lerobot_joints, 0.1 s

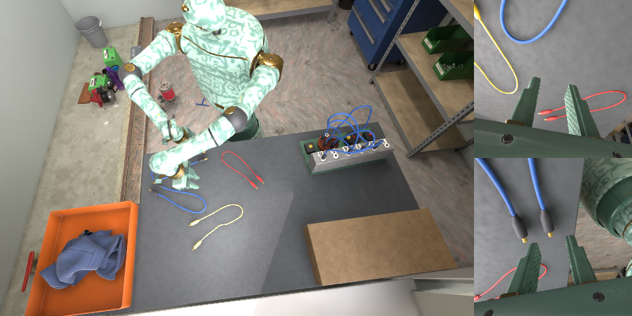R joints 106 5 -110 82 -80 77 85, 434 60 64, -27 21 -94, -66 -75 1, 31. L joints 107 8 -112 47 -121 125 -67, 595 180 124, -18 29 -94, -85 -53 0, 31. Torso joints 312. Base. Camera 778 563 1028, -36 -28 -89, -51 86 -7
{"right_j1.pos": 106.0, "right_j2.pos": 5.0, "right_j3.pos": -110.4, "right_j4.pos": 81.6, "right_j5.pos": -80.3, "right_j6.pos": 77.2, "right_j7.pos": 85.3, "right_grip.pos": 29, "left_j1.pos": 107.3, "left_j2.pos": 8.5, "left_j3.pos": -111.9, "left_j4.pos": 46.6, "left_j5.pos": -120.8, "left_j6.pos": 125.0, "left_j7.pos": -67.0, "left_grip.pos": 28, "t1.pos": 312.2, "forward.pos": 0.0, "left.pos": 0.0, "turn_left.pos": 0.0}

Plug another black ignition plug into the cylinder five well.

{"right_j1.pos": 104.0, "right_j2.pos": 4.9, "right_j3.pos": -111.1, "right_j4.pos": 81.6, "right_j5.pos": -81.5, "right_j6.pos": 74.3, "right_j7.pos": 87.5, "right_grip.pos": 29, "left_j1.pos": 104.8, "left_j2.pos": 9.0, "left_j3.pos": -111.1, "left_j4.pos": 47.3, "left_j5.pos": -121.1, "left_j6.pos": 122.0, "left_j7.pos": -64.3, "left_grip.pos": 28, "t1.pos": 312.4, "forward.pos": 0.0, "left.pos": 0.0, "turn_left.pos": 0.0}
